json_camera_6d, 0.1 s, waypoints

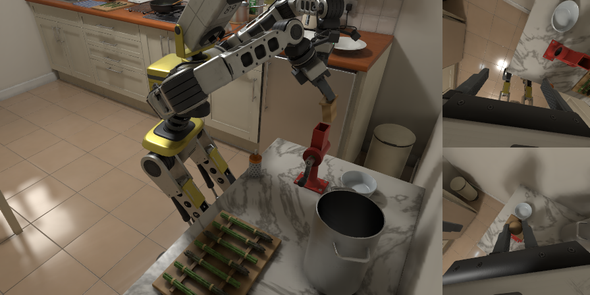R 287 -148 882, 62 60 50, 16 53 -83, 24. L 327 -242 1080, 1 81 58, -42 53 -73, 110. Base. Camera 1539, -1 -81 -58
{"right": {"position": [0.287, -0.148, 0.882], "rotation": [0.768, -0.596, -0.234, 0.157, 0.530, -0.833], "gripper": 0.024}, "left": {"position": [0.327, -0.242, 1.080], "rotation": [0.906, 0.238, -0.351, -0.424, 0.530, -0.734], "gripper": 0.110}, "base": [0.000, 0.000, 0.000]}

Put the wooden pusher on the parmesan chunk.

{"right": {"position": [0.276, -0.153, 0.904], "rotation": [0.767, -0.598, -0.232, 0.162, 0.530, -0.833], "gripper": 0.000}, "left": {"position": [0.327, -0.242, 1.080], "rotation": [0.906, 0.237, -0.352, -0.424, 0.530, -0.734], "gripper": 0.110}, "base": [0.000, 0.000, 0.000]}
